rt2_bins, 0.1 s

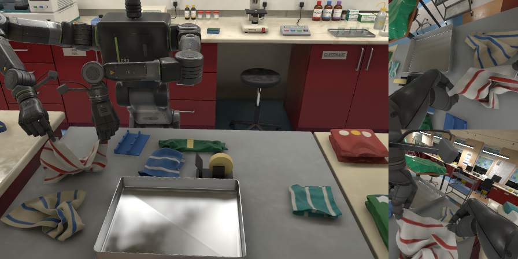R 545 -180 977, 16 40 -90, 90 31 30, 0, tips 14 40 125, 17 52 126, 6 45 63, -10 43 56, -22 42 51. L 488 -45 939, -26 -20 -94, -78 -53 33, 0, tips 16 -40 123, 17 -54 124, 7 -45 63, -10 -43 56, -22 -42 51. Base. Camera 1402 302 1520, -86 -4 -51, -4 100 0

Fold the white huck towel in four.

0 127 130 133 133 132 126 255 128 128 128 128 128 128 128 128 128 128 128 128 128 128 128 130 134 134 131 122 122 255 128 128 128 128 128 128 128 128 128 128 128 128 128 128 128 128 128 128
